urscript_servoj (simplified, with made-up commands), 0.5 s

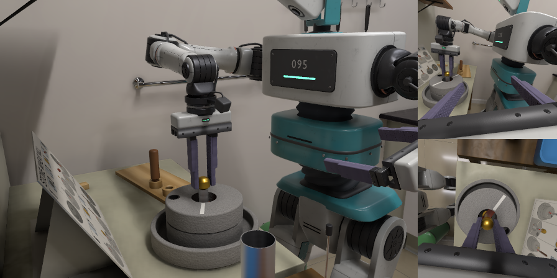R joints 100 22 -98 103 -81 84 1, 409 -51 152, -1 -1 -100, 98 -19 0, 31. L joints -12 51 26 114 -38 103 -51, 246 236 265, -25 -95 -17, -93 19 30, 128. Torso joints 387. Base. Camera 858 605 476, -56 -78 -27, -81 59 -3
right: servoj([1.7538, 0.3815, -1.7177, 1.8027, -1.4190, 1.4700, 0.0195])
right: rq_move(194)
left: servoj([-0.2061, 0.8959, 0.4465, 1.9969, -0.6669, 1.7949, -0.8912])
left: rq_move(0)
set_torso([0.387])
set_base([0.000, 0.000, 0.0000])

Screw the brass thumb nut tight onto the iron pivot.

right: servoj([1.8005, 0.3818, -1.7704, 1.8081, -1.3831, 1.4147, 1.0613])
right: rq_move(254)
left: servoj([-0.2043, 0.8983, 0.4474, 1.9976, -0.6640, 1.7936, -0.8880])
set_torso([0.385])
set_base([0.000, 0.000, 0.0001])
